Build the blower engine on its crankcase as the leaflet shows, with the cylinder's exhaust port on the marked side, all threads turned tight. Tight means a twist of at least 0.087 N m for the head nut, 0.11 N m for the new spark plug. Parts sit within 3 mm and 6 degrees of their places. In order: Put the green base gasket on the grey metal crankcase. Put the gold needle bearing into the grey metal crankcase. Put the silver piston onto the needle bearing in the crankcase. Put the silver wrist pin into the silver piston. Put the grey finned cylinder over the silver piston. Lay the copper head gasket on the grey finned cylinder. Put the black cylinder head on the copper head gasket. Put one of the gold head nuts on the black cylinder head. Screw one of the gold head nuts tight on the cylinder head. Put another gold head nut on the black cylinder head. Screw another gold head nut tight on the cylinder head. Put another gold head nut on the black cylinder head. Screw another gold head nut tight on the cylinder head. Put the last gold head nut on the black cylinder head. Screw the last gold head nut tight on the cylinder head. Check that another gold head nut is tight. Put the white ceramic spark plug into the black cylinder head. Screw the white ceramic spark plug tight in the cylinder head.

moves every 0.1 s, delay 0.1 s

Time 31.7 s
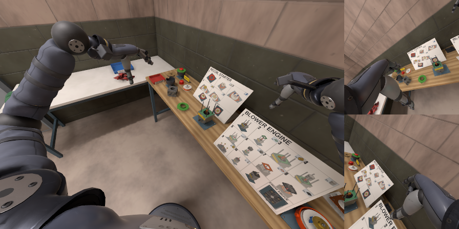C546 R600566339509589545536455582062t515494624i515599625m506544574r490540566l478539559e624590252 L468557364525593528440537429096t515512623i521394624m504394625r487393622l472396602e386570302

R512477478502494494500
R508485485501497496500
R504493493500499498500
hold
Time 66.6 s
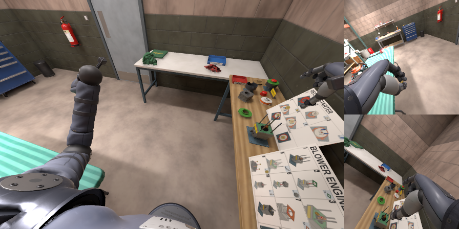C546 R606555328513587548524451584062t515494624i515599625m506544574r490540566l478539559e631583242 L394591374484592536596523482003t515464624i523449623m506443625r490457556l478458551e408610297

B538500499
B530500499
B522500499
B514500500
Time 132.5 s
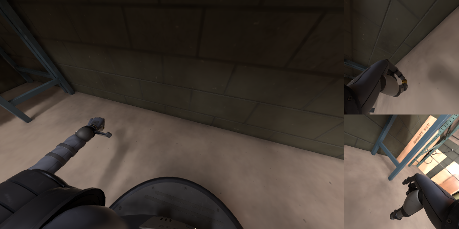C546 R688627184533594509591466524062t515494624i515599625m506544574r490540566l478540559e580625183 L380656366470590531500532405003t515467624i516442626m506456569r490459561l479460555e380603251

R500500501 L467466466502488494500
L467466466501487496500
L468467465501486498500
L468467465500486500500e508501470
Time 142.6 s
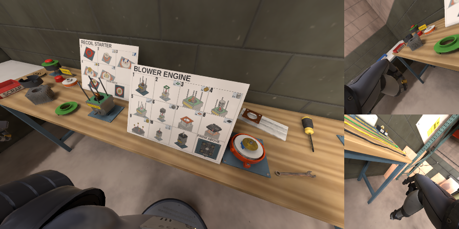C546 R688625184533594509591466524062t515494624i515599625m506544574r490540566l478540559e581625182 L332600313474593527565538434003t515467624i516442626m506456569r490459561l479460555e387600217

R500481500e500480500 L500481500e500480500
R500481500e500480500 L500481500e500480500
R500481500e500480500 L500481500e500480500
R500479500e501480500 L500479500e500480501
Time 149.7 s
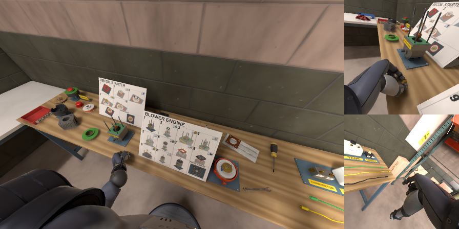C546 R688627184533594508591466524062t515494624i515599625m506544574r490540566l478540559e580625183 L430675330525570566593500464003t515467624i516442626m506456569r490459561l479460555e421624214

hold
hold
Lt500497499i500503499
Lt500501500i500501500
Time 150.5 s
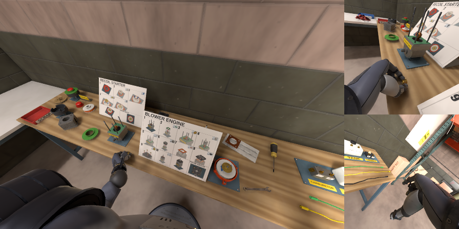C546 R688627184533594509591466524062t515494624i515599625m506544574r490540566l478540559e580625183 L430676330525571566593500464005t516469624i516441626m506456569r490459561l479460555e421624214

Lt499505500i499493500m500500502r500500502l500500502
Lt499504500i499493499r500501503
Lt499503500m500500502r500501503l500500502
Li499497500m500500502l500500502
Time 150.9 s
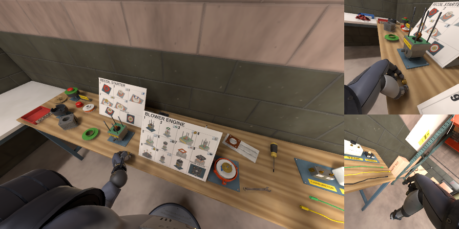C546 R687627184533594509591466524062t515494624i515599625m506544574r490540566l478540559e580625183 L430676330525570566593500464013t516474624i515434625m507456570r491459563l479460556e421624214

Lt499498500i500501500m500500503r499500502l500501503
Lt500495500i501504500m500500501r499499499l501501500
Lt500495499m500500498r500499498l501500498
Lm500500497r500500497
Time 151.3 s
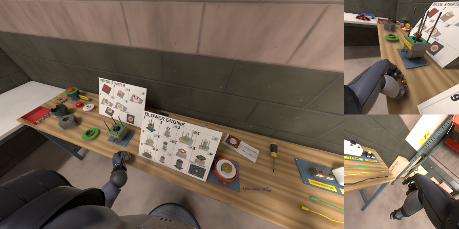C546 R687627184533594509591466524062t515494624i515599625m506544574r490540566l478540559e580625183 L430676330525571566593500464011t516472624i516434625m507457573r490460564l479461559e421624214

Lt500497500i500502500m500500497r500500497l500500498
L500495500t499499500m500500498r500499498l500500498
L500487500500500501500t499499500
L500485501497502502500t499503501i499498501m500500505r500500505l500501503e486496503
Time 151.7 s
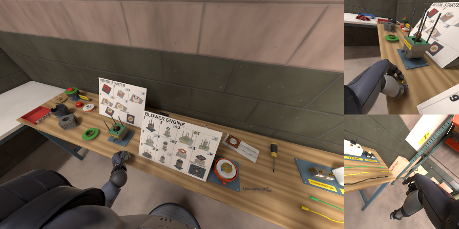C546 R688627184533594508591466524062t515494624i515599625m506544574r490540566l478540559e580625183 L430674330525571566593500464007t516469624i516437625m507456569r490459561l479460556e421624213

L500489501494505505500e478495509
L500492501490508508500
L501494502486511510500t500501500l500500502
L502494502485513511500
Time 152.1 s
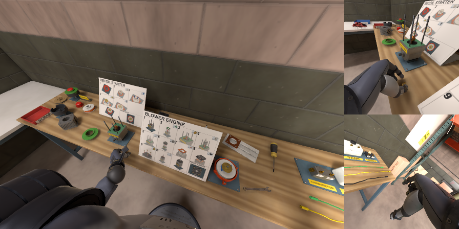C546 R688627184533594509591466524062t515494624i515599625m506544574r490540566l478540559e580625183 L430670330524580555590504456011t515471625i515434626m507457574r490460566l478461559e413622217

L502494502484513512500
L502495502485512512500
L502495502487511511500e482496528
L501496502489509508500e485496524
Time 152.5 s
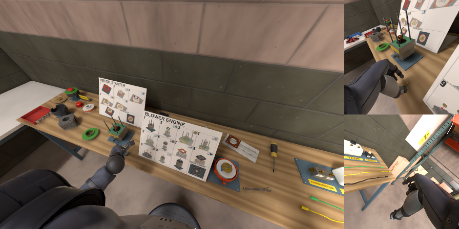C546 R688627184533594508591466524062t515494624i515599625m506544574r490540566l478540559e580625183 L431668330516594531579507439011t515472624i515434626m507457574r490460566l478461560e402620228

L501497501492506506500e491498518
L501498501495504504500
hold
hold
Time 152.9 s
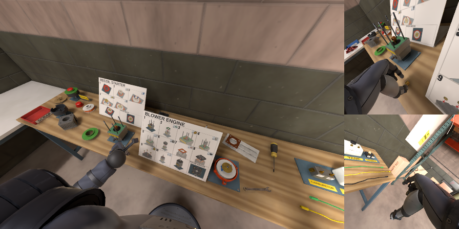C546 R688627184533594508591466524062t515494624i515599625m506544574r490540566l478540559e580625183 L431667330511597520572506431011t515472624i515434626m507457574r490460566l478461560e397619236

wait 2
Lt500505501i500494501m499500504
Lt500514502i500484502m499496521
Lt500527501i504472501m497478542
Lt501532499i506472499m497447545
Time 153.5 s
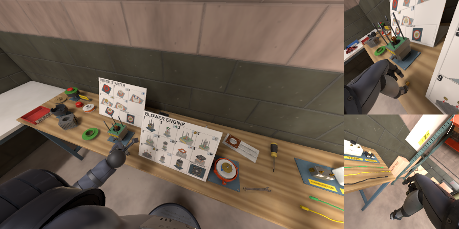C546 R688627184533594508591466524062t515494624i515599625m506544574r490540566l478540559e580625183 L431667330511597520573506431019t515476625i515428627m506457581r490460566l478461560e397619236

Lt501524498i506481498m498444529
Lt501513498i505487497m502465509
Lt500508498i503492498m503485500
Lm503492499
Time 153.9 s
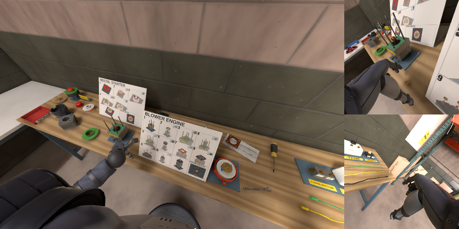C546 R688627184533594508591466524062t515494624i515599625m506544574r490540566l478540559e580625183 L431667330511597520573506431092t516508624i522399626m504402626r490460566l478461560e397619236

hold
hold
hold
Lt500497501i500501501m500502501
Lt500486502i500510501m500511501
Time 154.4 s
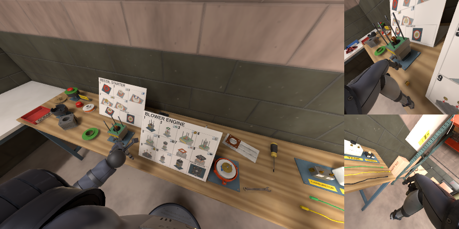C546 R688627184533594508591466524062t515494624i515599625m506544574r490540566l478540559e580625183 L431667330511597520573506431096t515512623i523395625m507394625r490460566l478461560e397619236

Lt499484501i500512500m500513500
Li501512500m500511500
Lt500491500i501511500m500511500
Lt500487500i500513500m500512500
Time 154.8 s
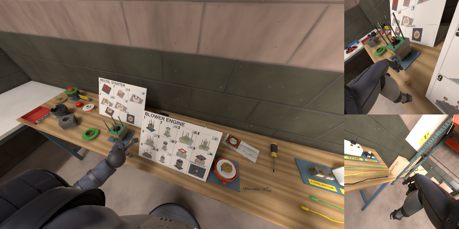C546 R688627184533594508591466524062t515494624i515599625m506544574r490540566l478540559e580625183 L431667330511597520573506431075t515497625i523408625m506406625r490460566l478461560e397619236

Lt500486500i500512500m500512500
Lt500489500i500512500m500512500
Lt500491500i500512500m500512500
Lt500491500i500512500m500512500
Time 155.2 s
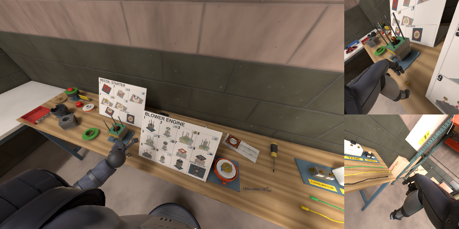C546 R688627184533594508591466524062t515494624i515599625m506544574r490540566l478540559e580625183 L431667330511597520573506431047t515483625i524422625m506420625r490460566l478461560e397619236

Lt500490500i500506500m500507500
Lt500496500i500504500m500506500
Lt500496500i500502500
Lt500497499i500504499m500503499r500500499l501500499
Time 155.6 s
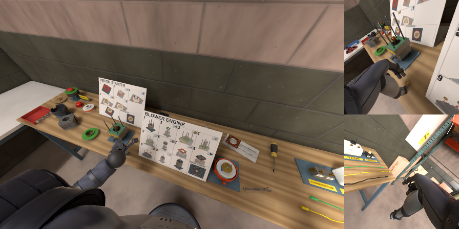C546 R688627184533594508591466524062t515494624i515599625m506544574r490540566l478540559e580625183 L431667330511597520573506431026t515474625i524433626m506432626r490460566l478461560e397619236

Lt500495499m500503499r500500497l501500498
Lt500499500i499500500m500501500r500501500l501500500
Li500499500r500500501l500500501
hold
Lt500501500i500499500
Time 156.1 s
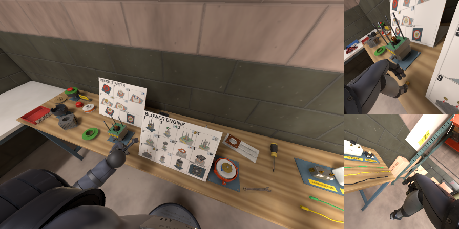C546 R688627184533594508591466524062t515494624i515599625m506544574r490540566l478540559e580625183 L431667330511597520573506431021t515471624i523435625m506435625r490460566l479461560e397619236

hold
L501505503
L502511507
L502514507
L501512505
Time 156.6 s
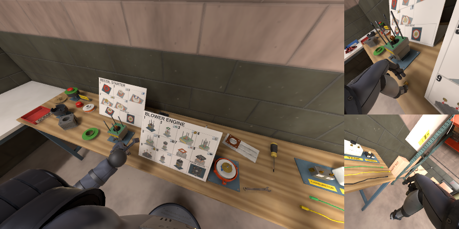C546 R688627184533594509591466524062t515494624i515599625m506544574r490540566l478540559e580625183 L431669331511597520573506431022t515472624i523435625m506435625r490460566l479461560e399620237

L501511502
R500500500 L500510501
L500507500
hold
